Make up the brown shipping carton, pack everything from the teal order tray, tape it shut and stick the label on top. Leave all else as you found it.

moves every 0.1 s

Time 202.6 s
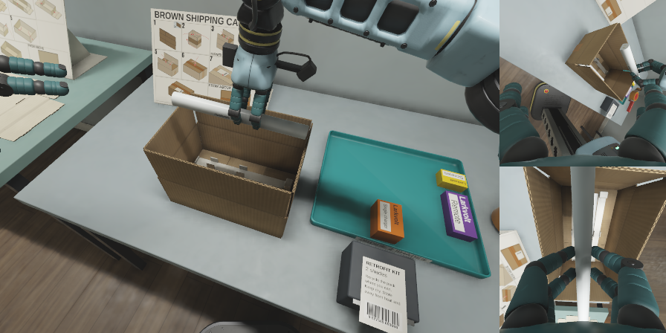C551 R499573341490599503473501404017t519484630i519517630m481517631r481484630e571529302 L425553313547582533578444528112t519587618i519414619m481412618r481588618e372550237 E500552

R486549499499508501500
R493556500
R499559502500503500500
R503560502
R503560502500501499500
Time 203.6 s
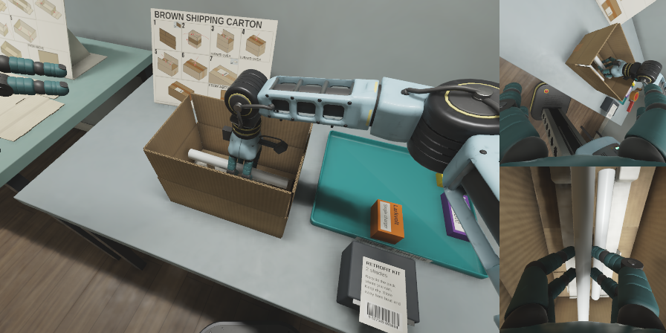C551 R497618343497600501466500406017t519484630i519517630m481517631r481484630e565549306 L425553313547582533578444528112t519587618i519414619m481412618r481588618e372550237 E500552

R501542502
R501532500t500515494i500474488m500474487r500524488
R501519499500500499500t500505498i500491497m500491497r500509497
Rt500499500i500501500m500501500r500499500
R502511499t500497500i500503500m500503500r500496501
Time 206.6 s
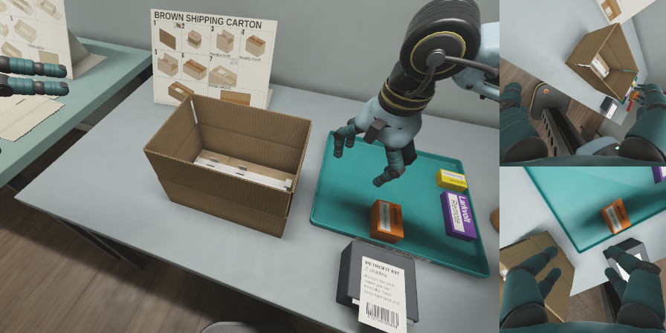C551 R556585320503600505570502428068t519458631i519542631m481542631r481458631e614540277 L424553313547582533578444528112t519587618i519414619m481412618r481588618e372550237 E500552

R570553473495461500500
R566550474496463501500
R555542478496469501500
R543532482497476501500
R526519489498485500500
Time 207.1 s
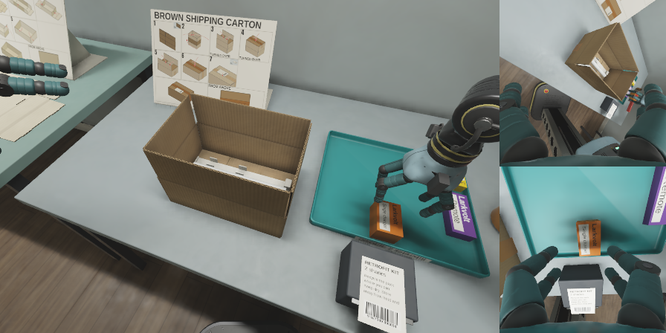C551 R578602312500600500593500464068t519458631i519542631m481542631r481458631e625549254 L424553313547582533578444528112t519587618i519414619m481412618r481588618e372550237 E500552

R513510494
R505503497500497500500
hold
hold
hold
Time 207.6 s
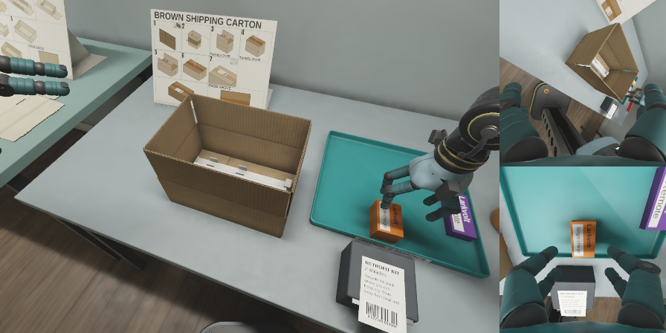C551 R580603311500600500595500469068t519458631i519542631m481542631r481458631e626550250 L424553313547582533578444528112t519587618i519414619m481412618r481588618e372550237 E500552

R500509499
R500521499
R500536498
R501546498500499500500
R501547497
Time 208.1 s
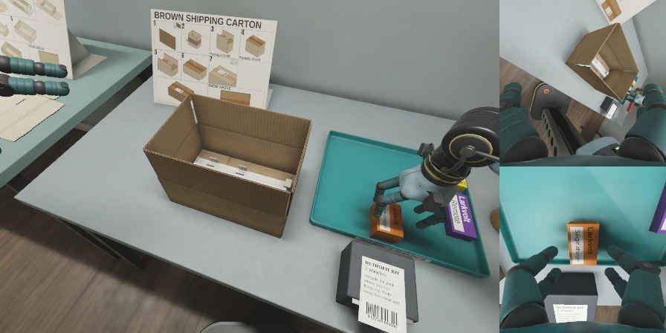C551 R580614311500600500595500469068t519458631i519542631m481542631r481458631e626551250 L424553313547582533578444528112t519587618i519414619m481412618r481588618e372550237 E500552

R501543498
R500535498
R500528498
R500518499
Rt500505500i500495500m500495500r500505500
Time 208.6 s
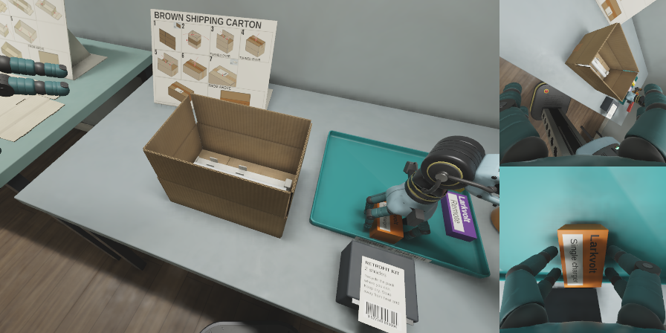C551 R580626311500600500595500469068t519458631i519542631m481542631r481458631e626553252 L424553313547582533578444528112t519587618i519414619m481412618r481588618e372550237 E500552

hold
Rt500505500m500495500r500505500
Rt500505500i500495500m500495500r500505500
Rt500505500i500495500m500495500r500505500
Rt500505500i500495500m500495500r500505500
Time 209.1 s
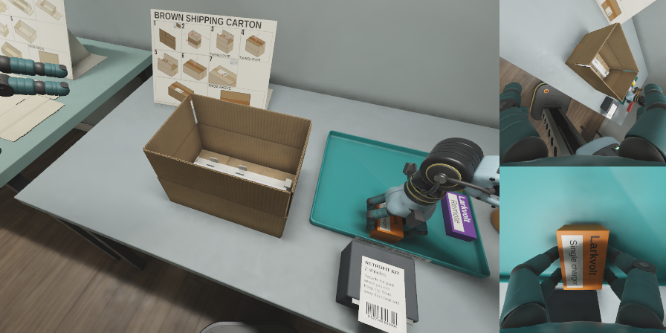C551 R580627311500600500595500469053t519466631i519535631m481535631r481465631e626553252 L424553313547582533578444528112t519587618i519414619m481412618r481588618e372550237 E500552

Rt500501500i500495500m500495500r500505500
Rt500503499i500494499m500495499r500505499
Rt500512498i500482497m500482497r500518497
Rt500521495i500470491m500470491r500530491
R500497499t500523494i500466489m500467489r500534489
R500485499m500467489
R498470500
R489452502
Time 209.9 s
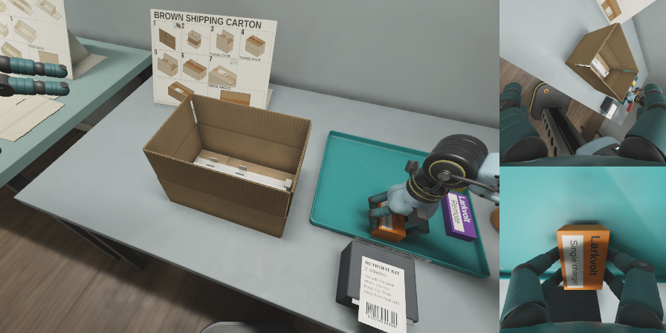C551 R580624311500600500595500469049t519468630i519533631m481533631r481468631e626553251 L424553313547582533578444528112t519587618i519414619m481412618r481588618e372550237 E500552

R477438506
R464429510e492484530 Le500501500
R454425513
R447425516
R442427517500501500500
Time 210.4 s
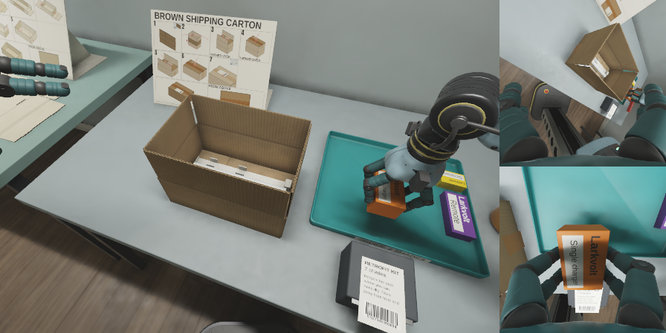C551 R569601314500600500595500469048t519468630i519533631m481533631r481468631e623547262 L424553313547582533578444528112t519587618i519414619m481412618r481588618e372551237 E500552

R435433518e462468562
R429439519
R422450521
R417460523
R413472524
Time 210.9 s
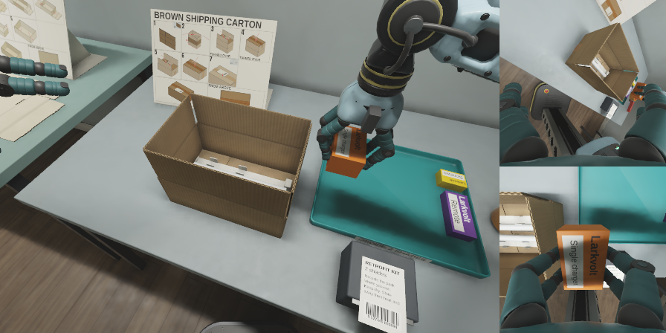C551 R543577322500600500595500468048t519468630i519533631m481533631r481468631e605535286 L424553313547582533578444528112t519587618i519414619m481412618r481588618e372551237 E500552

R411481525
R409487525501501501500
R409491525e412486530
R408493526501501501500
R410495526
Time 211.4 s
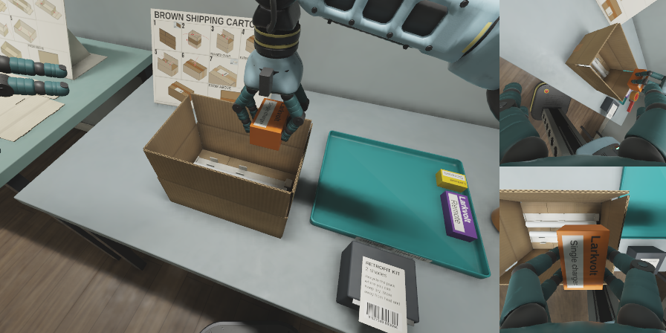C551 R505570334501600499595499467048t519468630i519533631m481533631r481468631e573529301 L424553313547582533578444528112t519587618i519414619m481412618r481588618e372551237 E500552

R414502524
R424510521502501501500
R447511514
R471508508
hold
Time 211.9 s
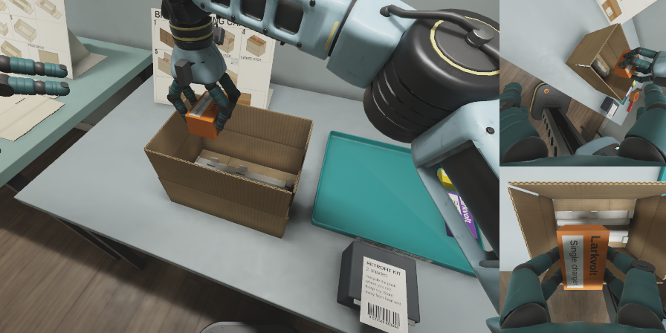C551 R479572341501600499594499467048t519468630i519533631m481533631r481468631e542530301 L425553313547582533578444528112t519587618i519414619m481412618r481588618e373551237 E500552

hold
hold
hold
R500519499
R499538499
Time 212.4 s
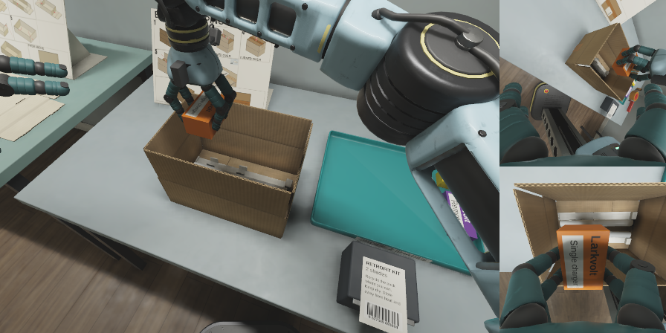C551 R478573342500600500594500467048t519468630i519533631m481533631r481468631e541531301 L425553313547582533578444528112t519587618i519414619m481412618r481588618e372551237 E500552

R500553499
R501558499
R501559498
R501560497
R500559496
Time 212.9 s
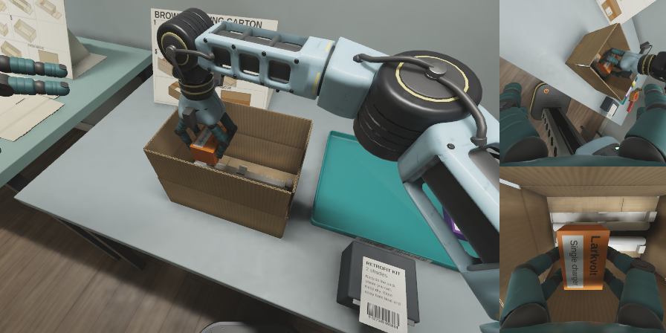C551 R477595342500600500594500466048t519468630i519533631m481533631r481468631e544541304 L425553313547582533578444528112t519587618i519414619m481412618r481588618e372551237 E500552

R501558497
R501552497
R501545498
R501535498
R501527498t500516497i500474493m500474493r500525493
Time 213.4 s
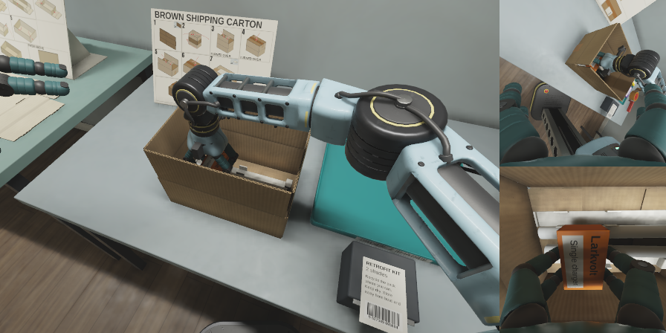C551 R477616342500600500594500467048t519468630i519533631m481533631r481468631e543550304 L425553313547582533578444528112t519587618i519414619m481412618r481588618e372551237 E500552

R501516498t500505500i500491499m500491499r500509499
Rt500499500i500501500m500501500r500499500
R501502499t500497500i500503500m500503500r500497500
Rt500495500i500505500m500505500r500495500
Rt500494500i500505500m500505500r500495500
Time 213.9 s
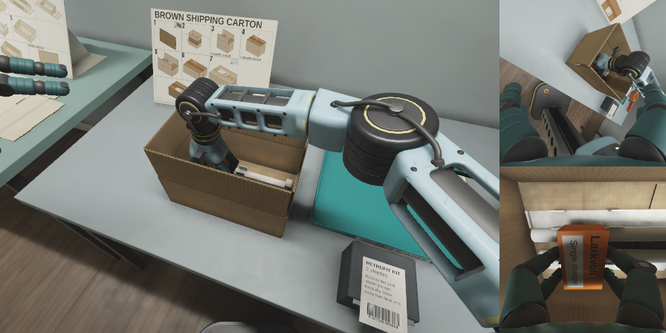C551 R477620342500600500594500467055t519465631i519536631m481536631r481465631e543552304 L425553313547582533578444528112t519587618i519414619m481412618r481588618e372551237 E500552

Rt500496500i500503500m500503500
hold
R501497499
R501487499
R501473499
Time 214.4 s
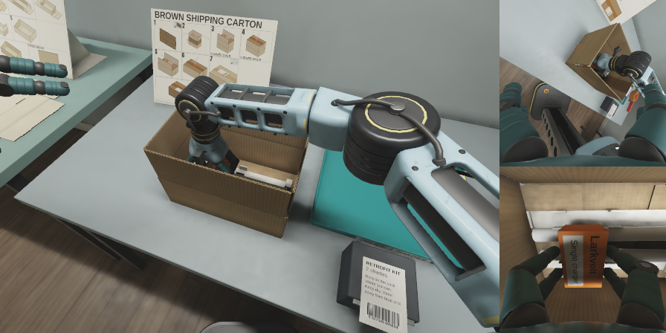C551 R477618342500600500594500467062t519461631i519539631m481539631r481461631e543552304 L425553313547582533578444528112t519587618i519414619m481412618r481588618e372551237 E500552

R501453499
R501435499
R501421499
R503413499
R508410498
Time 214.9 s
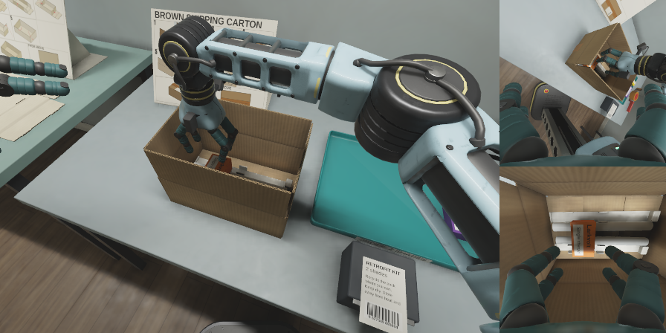C551 R477592342500600501594501466062t519461631i519539631m481539631r481461631e544541304 L425553313547582533578444528112t519587618i519414619m481412618r481588618e372551237 E500552

R517413497500500500500m500501500
R539434492502500499500
R563458489503501499500t500499500i500501500r500499500
R582480485504501499500
R592492484503501499500
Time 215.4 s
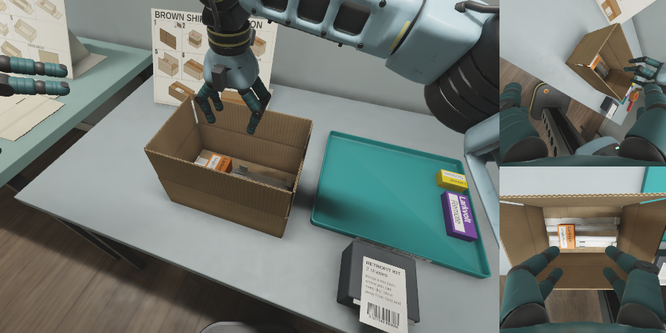C551 R496571339500600505594502466063t519460631i519540631m481539631r481460631e560529303 L425553313547582533578444528112t519587618i519414619m481412618r481588618e372551237 E500552

R594498483503501498500e588499483
R594503482e584503475
R593509482501501497500
R593516482500501497500
R592522483499501497500
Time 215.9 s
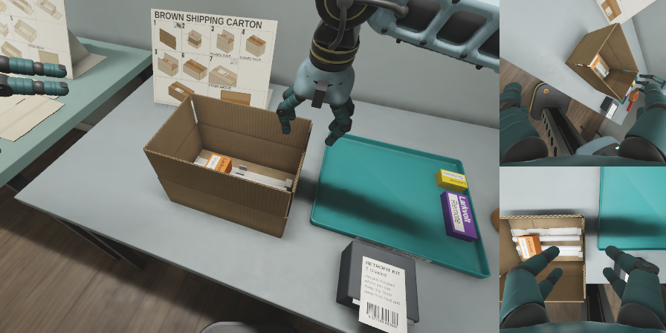C551 R532573333502600509594501465064t519460631i519540631m481540631r481460631e594531293 L424553313547582533578444528112t519587618i519414619m481412618r481588618e372551237 E500552

R591527483
R590530484498501498500
R589532484498501498500
R589533484497500498500
R589533483497500498500
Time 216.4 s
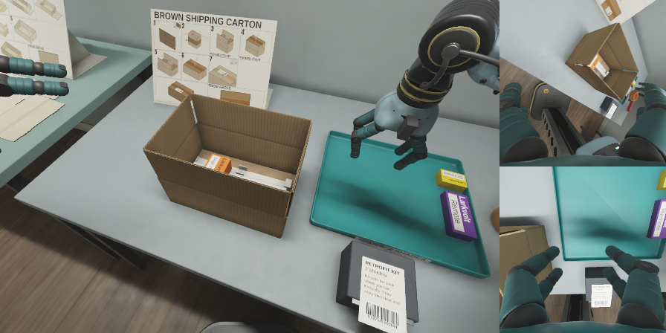C551 R566585328503600507593500464064t519460631i519540631m481540631r481460631e617541273 L424553313547582533578444528112t519587618i519414619m481412618r481588618e372551237 E500552

R589533483497500499500
R589533483497500499500
R589533483497500500500
R588533484497499501500
R587532484497499501500
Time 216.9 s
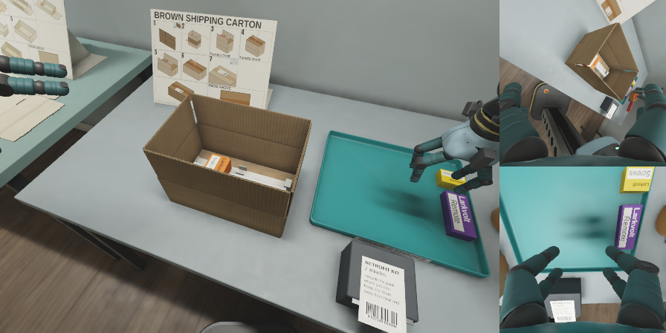C551 R599597322502600503594500465064t519460631i519540631m481540631r481460631e626548251 L424553313547582533578444528112t519587618i519414619m481412618r481588618e372551237 E500552

R583530485497499501500
R570526486497499501500
R554520489
R534512492
R517506495500500500500
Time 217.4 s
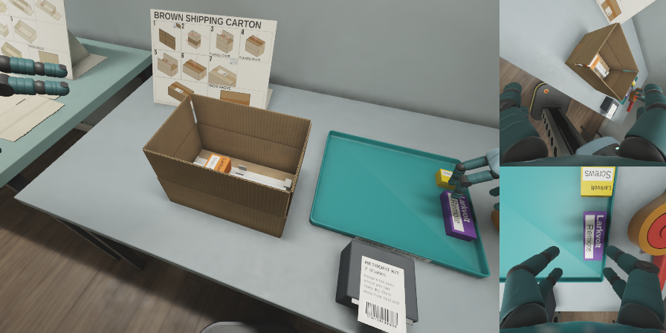C551 R622606318500600500594500466064t519460631i519540631m481540631r481460631e627550242 L424553313547582533578444528112t519587618i519414619m481412618r481588618e372551237 E500552

R507502497
hold
hold
hold
R502510498
R505522497
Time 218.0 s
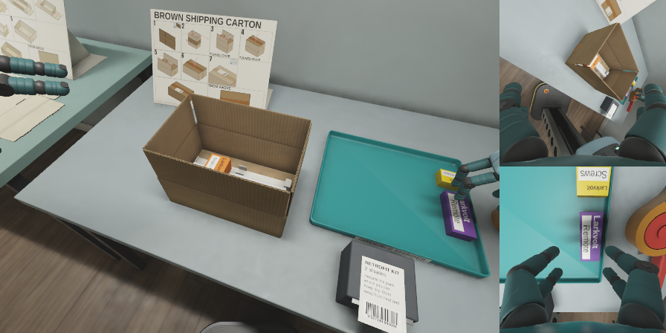C551 R623607318500600500594500466064t519460631i519540631m481540631r481460631e627550241 L424553313547582533578444528112t519587618i519414619m481412618r481588618e372551237 E500552

R508538496
R510547496
R509546496
R506538497
R502524498
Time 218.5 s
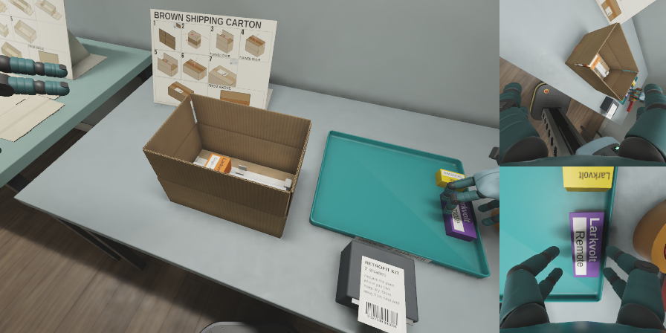C551 R626623317499600500594500466064t519460631i519540631m481540631r481460631e627551242 L424553313547582533578444528112t519587618i519414619m481412618r481588618e372551237 E500552

R500513499
R498506500
R496502500
R493501501
R490502502
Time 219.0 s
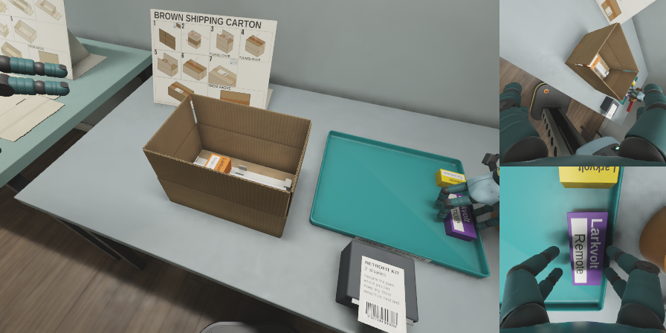C551 R626626317500600500594500466065t519460631i519541631m481541631r481460631e627552243 L424553313547582533578444528112t519587618i519414619m481412618r481588618e372551237 E500552

R490504503
R492507502
R495510501i500498500m500498500
R498512500i500496500
R499512500m500495500
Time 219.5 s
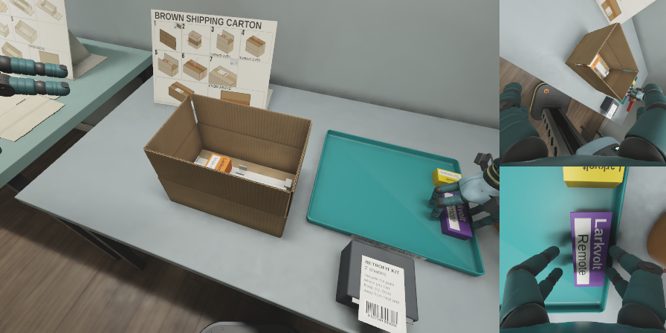C551 R624627318501600500594499466068t519460631i519544631m481544630r481460631e627552245 L424553313547582533578444528112t519587618i519414619m481412618r481588618e372551238 E500552

Rt500505500i500498500m500497501r500505500
Ri500499501m500498501
Rt500505500m500498501r500505500
Rt500505500r500505500
Rt500505500r500505500
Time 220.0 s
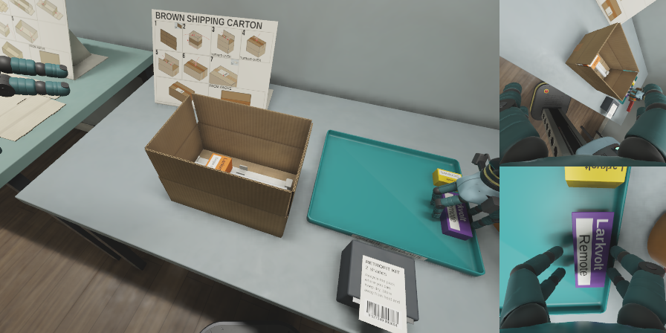C551 R624628319503600500594497466064t519466631i519546630m481546630r481465631e628552246 L425553313547582533578444528112t519587618i519414619m481412618r481588618e373551238 E500552

Rt500505500m500497501r500505500
Rt500505500r500505500
Rt500505500r500505500
Rt500505500r500505500
Rt500505500r500505500
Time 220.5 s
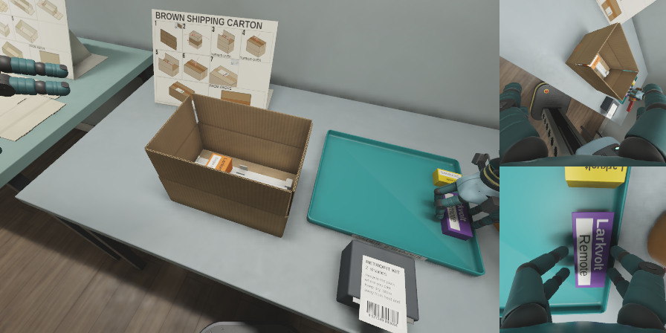C551 R624628319503600500594497466056t519474631i519546630m481546630r481472631e628552246 L425553313547582533578444528112t519587618i519414619m481412618r481588618e373551238 E500552

Rt500504500r500505500
Rt500504500r500505500
Rt500504500r500505500
Rt500504500r500505500
Rt500504500r500505500
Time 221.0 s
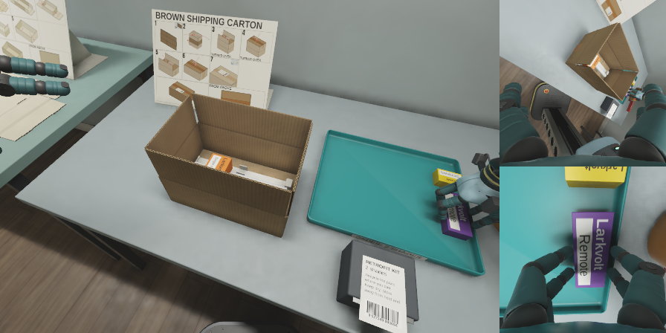C551 R624628319503600500594497466050t519480631i519546630m481546630r481480631e628552246 L425553313547582533578444528112t519587618i519414619m481412618r481588618e373551238 E500552

Rt500504500r500505500
Rt500504500r500505500
Rt500501500i500496501m500496501r500502499
Rt500507497i500483500m500483500r500513495
Rt500515493i500470497m500469497r500524488
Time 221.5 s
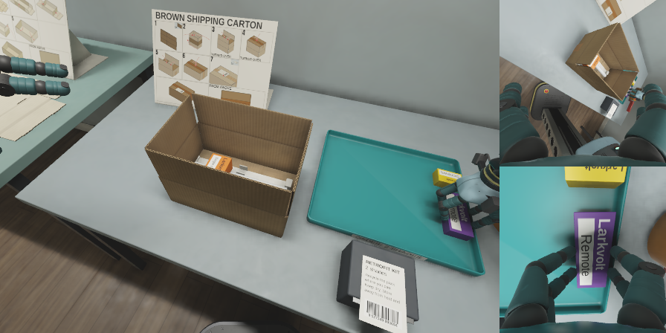C551 R624628319503600500594497465045t519484630i519545630m481545630r481484631e628552246 L425553313547582533578444528112t519587618i519414619m481412618r481588618e373551238 E500552

R501508499t500519490i500461493m500461493r500530483
R500496499r500529484
R497481500t500517492
R484463502t500516493
R467448503t500514494i500466493m500466493r500524487
